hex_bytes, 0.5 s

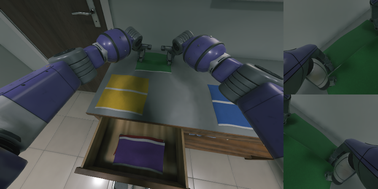R 181 412 538, 0 100 1, 12 -1 99, 20, tips 16 33 123, 21 66 125, 4 71 125, -13 66 122. L -1 412 570, 1 100 1, -24 1 -97, 18, tips 16 -34 122, 20 -64 124, 4 -71 125, -13 -66 122. Base. Head 8 56. Camera 1227, 0 83 56, 100 0 0

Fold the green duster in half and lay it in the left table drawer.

800800800800800800E028028767E18007C27EE7FF8147FA8007F8800800800800800800800D9F7FE7BA7F68098257FC7FF7EE801800813800800800800800800
